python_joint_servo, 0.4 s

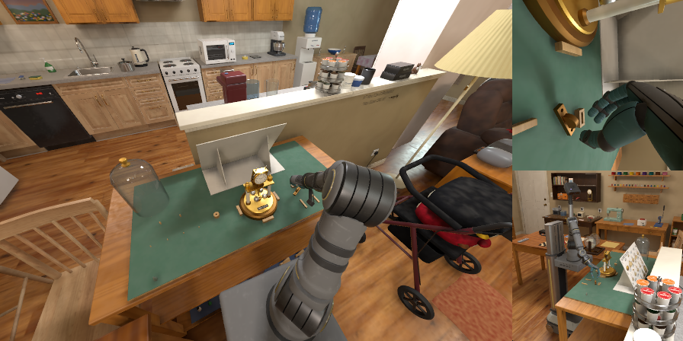R joints 59 17 17 122 83 23 -161, 442 -255 66, 27 -46 -85, 86 51 0, 20, tips 13 23 104, 20 56 105, 6 56 105. Torso joints 531. Base. Camera 17 127 659, 68 -27 -68, -37 -93 0
arm.servo_j([1.036, 0.304, 0.301, 2.125, 1.453, 0.409, -2.807])
arm.gripper.move(0.020)
arm.move_thumb(0.013, 0.023, 0.104)
arm.move_index(0.020, 0.056, 0.105)
arm.move_middle(0.006, 0.056, 0.105)
torso.move(0.531)
base.move(0.000, 0.000, 0.000)

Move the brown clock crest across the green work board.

arm.servo_j([1.049, 0.337, 0.314, 2.119, 1.490, 0.405, -2.868])
arm.move_thumb(0.013, 0.023, 0.105)
arm.move_index(0.020, 0.056, 0.106)
arm.move_middle(0.006, 0.056, 0.106)
